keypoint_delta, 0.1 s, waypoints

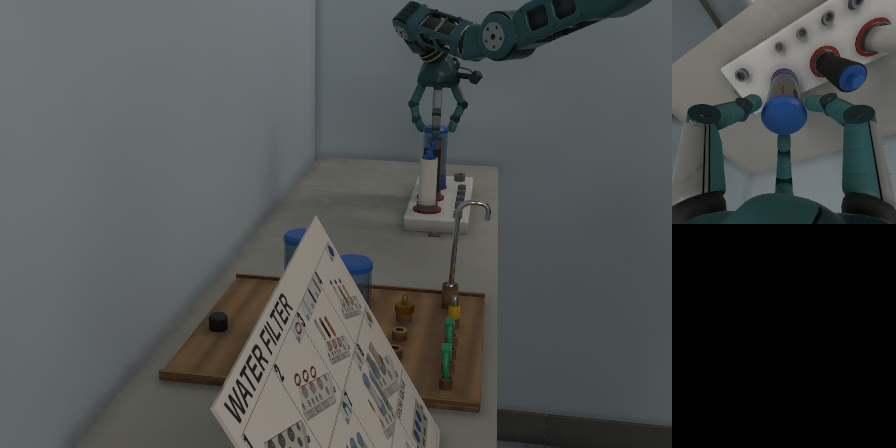R 227 386 1874, 0 100 0, -92 0 -39, 58, tips 0 -38 152, 32 19 152, -31 18 152. Base. Camera 554, 0 31 95, 100 -1 0

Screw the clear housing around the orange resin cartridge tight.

R500500500503500501495500497t500500500i501500500m497501500 B500500500
